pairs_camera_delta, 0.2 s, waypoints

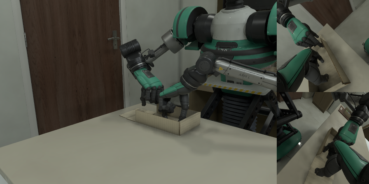R 50 49 937, -4 95 32, 73 24 -64, 41, tips 15 8 125, 15 85 126, 6 43 74, -10 40 67, -21 39 59. L 111 91 838, -8 99 15, 72 16 -67, 27, tips 12 -16 123, 16 -72 124, 6 -44 73, -10 -41 64, -22 -39 58. Base. Camera 319, -3 -97 -25

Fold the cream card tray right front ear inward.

R: position x=-1 y=+3 z=-1 rotation rx=-0.1 ry=-0.2 rz=+0.4 grip=-1 thumb thumb_x=+0 thumb_y=+0 thumb_z=+0 index index_x=+1 index_y=+0 index_z=+0 middle middle_x=+0 middle_y=+0 middle_z=+0 ring ring_x=+0 ring_y=+1 ring_z=+0 little little_x=+0 little_y=-1 little_z=+1 | L: position x=+1 y=+22 z=+4 rotation rx=+1.3 ry=-0.1 rz=-0.8 grip=+13 thumb thumb_x=+3 thumb_y=+7 thumb_z=+1 index index_x=-1 index_y=-12 index_z=+1 middle middle_x=+0 middle_y=+0 middle_z=+0 ring ring_x=+0 ring_y=+0 ring_z=-1 little little_x=+0 little_y=+0 little_z=+0 | base forward=+0 left=+0 turn_left=-0.1
